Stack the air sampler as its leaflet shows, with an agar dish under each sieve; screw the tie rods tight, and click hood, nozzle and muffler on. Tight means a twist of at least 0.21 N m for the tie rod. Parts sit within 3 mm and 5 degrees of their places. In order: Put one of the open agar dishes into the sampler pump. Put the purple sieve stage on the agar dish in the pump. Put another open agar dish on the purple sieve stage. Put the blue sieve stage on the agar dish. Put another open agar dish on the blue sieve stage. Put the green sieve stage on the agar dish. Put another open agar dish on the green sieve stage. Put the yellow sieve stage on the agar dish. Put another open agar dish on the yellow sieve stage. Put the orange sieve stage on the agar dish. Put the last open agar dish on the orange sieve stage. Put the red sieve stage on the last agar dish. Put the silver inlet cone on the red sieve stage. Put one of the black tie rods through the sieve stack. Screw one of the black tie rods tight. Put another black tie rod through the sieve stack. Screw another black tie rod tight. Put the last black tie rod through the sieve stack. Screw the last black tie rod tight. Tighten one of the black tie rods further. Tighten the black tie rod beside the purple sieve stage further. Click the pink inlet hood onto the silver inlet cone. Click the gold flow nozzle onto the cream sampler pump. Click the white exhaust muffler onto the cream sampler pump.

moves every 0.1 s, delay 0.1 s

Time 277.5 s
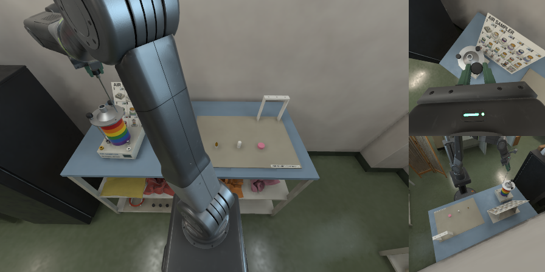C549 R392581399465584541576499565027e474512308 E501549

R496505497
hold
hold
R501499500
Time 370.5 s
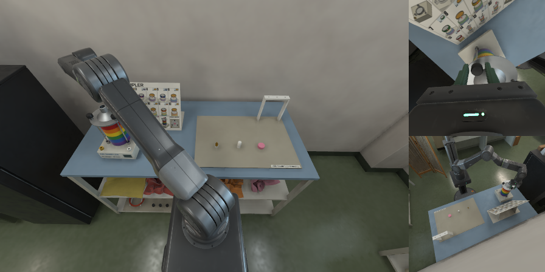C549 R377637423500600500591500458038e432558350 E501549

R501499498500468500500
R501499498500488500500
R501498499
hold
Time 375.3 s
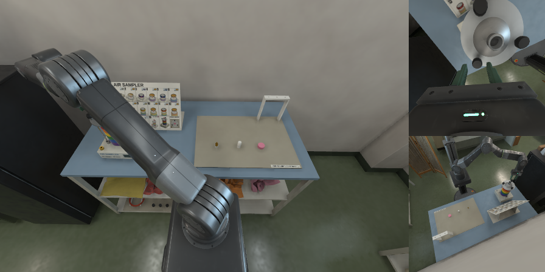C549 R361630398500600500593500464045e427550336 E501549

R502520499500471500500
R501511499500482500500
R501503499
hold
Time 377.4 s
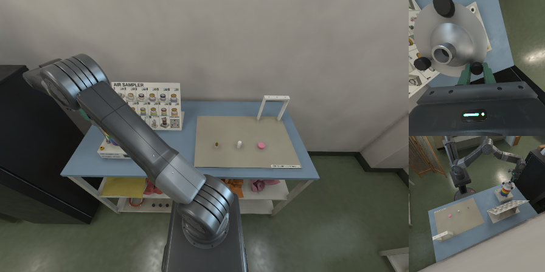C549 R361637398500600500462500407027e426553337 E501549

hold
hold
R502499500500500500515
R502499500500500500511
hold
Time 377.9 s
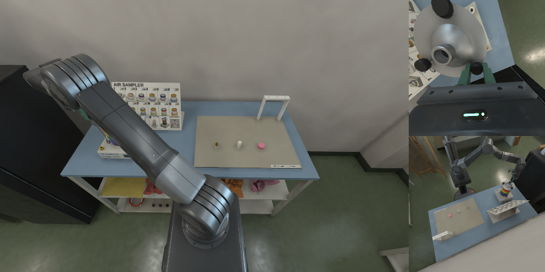C549 R361637398500600500461500408027e426553336 E501549

hold
hold
hold
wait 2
R501488499500500501516
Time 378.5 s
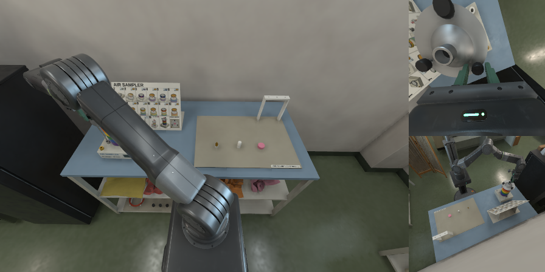C549 R361637398500600500461500408038e426553336 E501549

R502476499500499501500
R509463499501496500500
R518459499500493500500
R533465500500492500500
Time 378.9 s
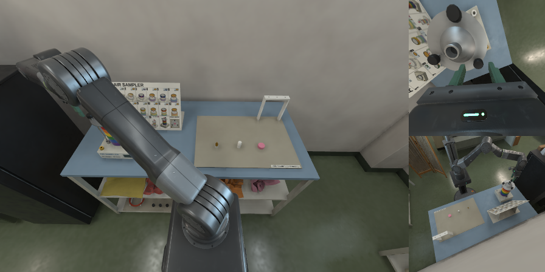C549 R363626398500600500465500406054e428549335 E501549

R546478500500492500500
R552492500500492500500
R553503499500492500500
R553512500500491499500
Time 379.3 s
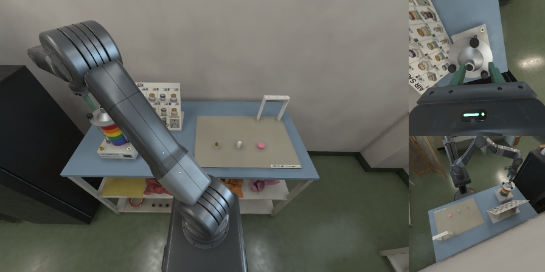C549 R382619398499600500476500403054e441536332 E501549

R553515500500491499500
R552516500500492500500
R552516500500492500500
R553516500500491499500
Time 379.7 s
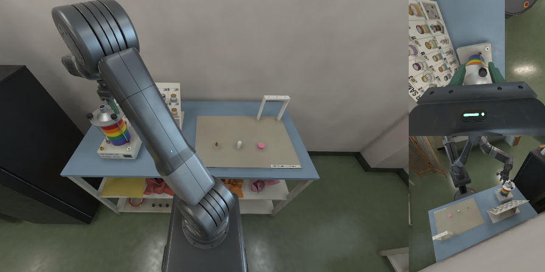C549 R404626399499600500489500401054e452528331 E501549

R553517500500491499500
R552517500500492500500
R552516500500492500500
R552516500500492500500
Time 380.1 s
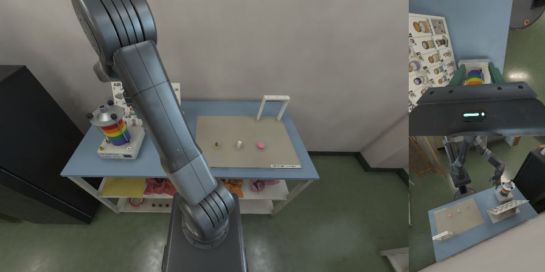C549 R426633399500600500502500400054e462523331 E501549

R552517500500491500500
R552517500500491500500
R552517500501492499500
R552516500501492499500
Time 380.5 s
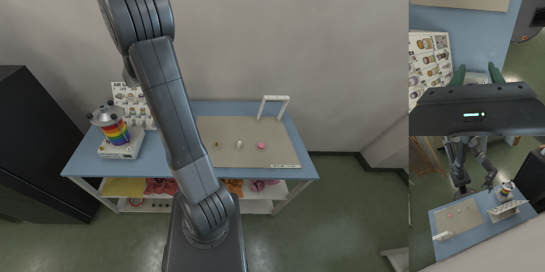C549 R448641400499600500515500401054e470521333 E501549

R552516499500492500500
R552517499500492500500
R552517500500491499500
R552517500500491499500
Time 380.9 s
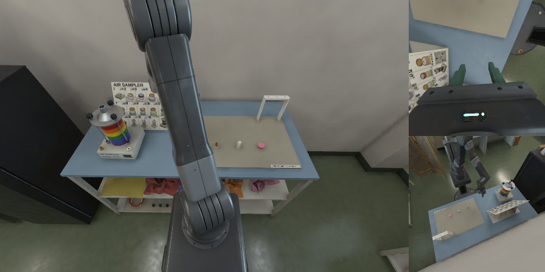C549 R470649400499600500527500404054e478521337 E501549

R552517500500492500500
R552517500500492500500
R552516500501491499500
R551516500501491499500
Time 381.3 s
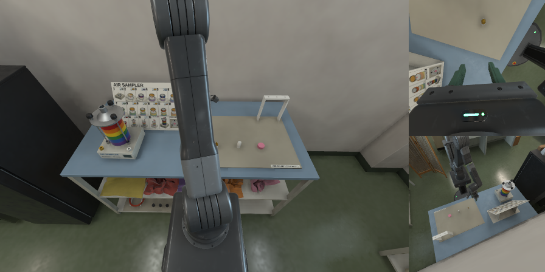C549 R493656400499600500539500408054e486523344 E501549

R551517500500492499500
R551517500500492499500
R552517500500492500500
R551517500500492500500
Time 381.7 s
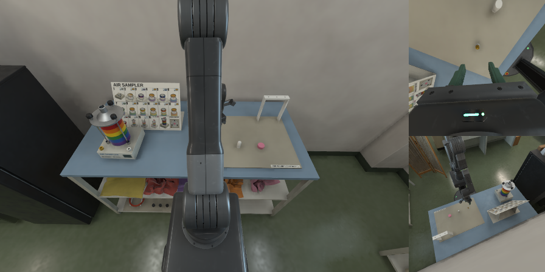C549 R515664400500600500551500414054e497527351 E501549

R551517500500491499500
R551517500500491499500
R551516500501492499500
R551516500501492499500
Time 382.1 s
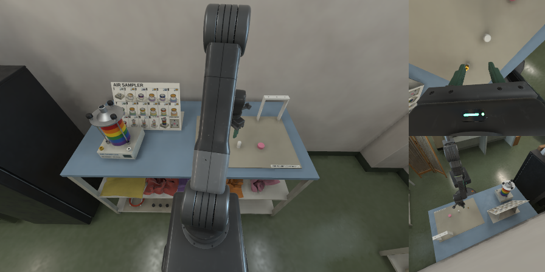C549 R537672401499600500561500421054e511533358 E501549

R551517500500492500500
R551517500500492500500
R551517500500491499500
R550517500500491499500
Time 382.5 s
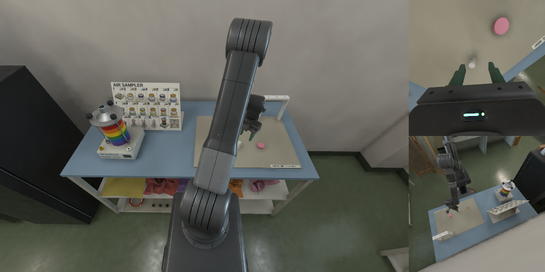C549 R559679401499600500571501429054e525541362 E501549

R549519500500492499500
R544523500501492499500
R537526500501493500500
R523523500500495500500
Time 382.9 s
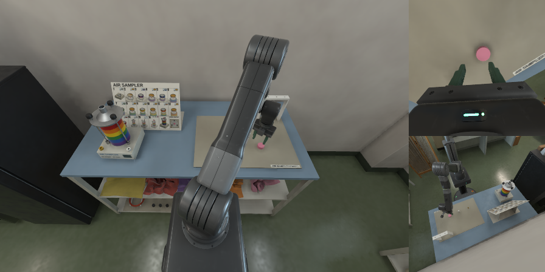C549 R579689401499600500579501439054e540551365 E501549

R510518499
R502509499
hold
hold
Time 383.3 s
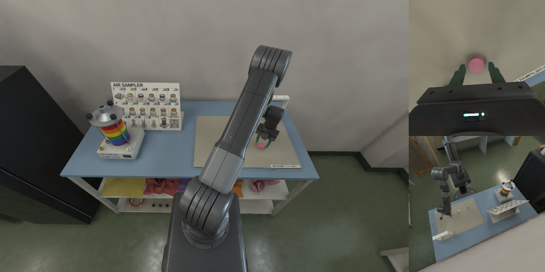C549 R584695401499600500581500441054e545559368 E501549

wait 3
R497499500
hold
R498499499
hold
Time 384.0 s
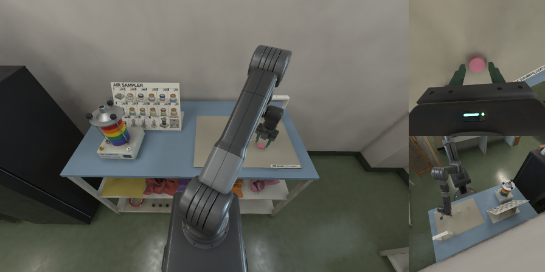C549 R583695402500600500581500441054e545559368 E501549

R499499499
hold
R499501499
R499503499
R499504499
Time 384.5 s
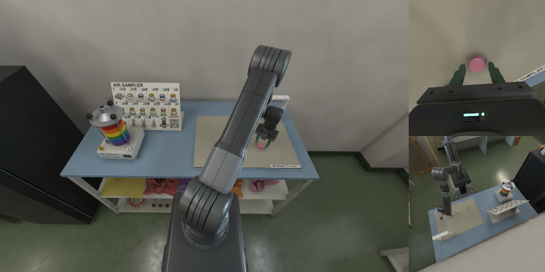C549 R583696402500600500581500441054e545559368 E501549

R499504499
R499504499
R499504499
R499504499
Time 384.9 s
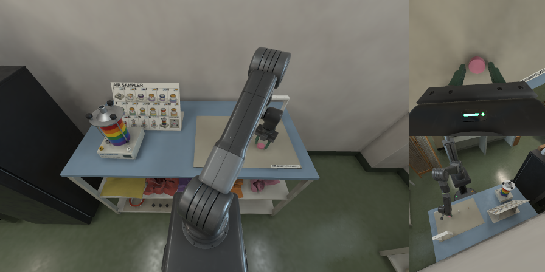C549 R583698401499600500581500441054e545561369 E501549

R499504499
R499504499
R499504499
hold
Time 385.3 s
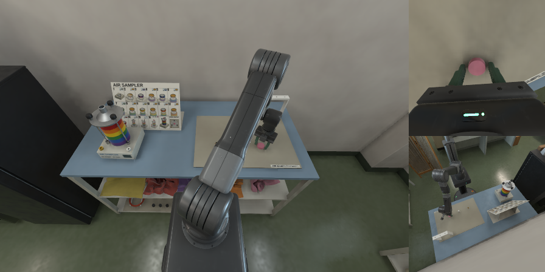C549 R583700401499600500581500441054e546562370 E501549

hold
hold
R499500499500500500478
hold
hold
